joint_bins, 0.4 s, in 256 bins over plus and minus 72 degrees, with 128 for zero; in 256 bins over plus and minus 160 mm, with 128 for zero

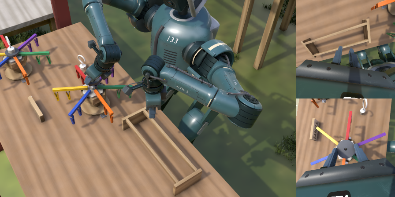R joints 127 3 -113 94 -68 99 -30, 419 -55 941, 15 -50 -85, -95 -30 1, 52. L joints 124 62 -97 122 116 -101 30, 344 242 972, 0 0 -100, -52 -85 0, 22. Torso joints 250. Base. Camera 809 874 1892, -39 -55 -74, -82 57 1

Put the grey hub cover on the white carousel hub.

127 127 127 126 127 127 127 98 128 128 128 128 128 128 128 51 128 128 128 128
